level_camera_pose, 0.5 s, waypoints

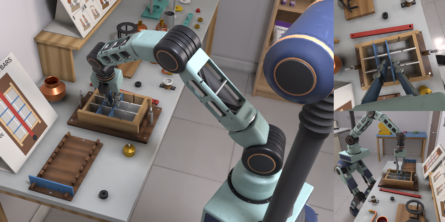R -148 950 1106, 8 94 34, 97 0 -23, 17. Base. Camera 1807, 4 67 74, 100 -6 0
R463737526508594534597500477017 B500500500

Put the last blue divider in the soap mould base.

R449732496490594533596500530013
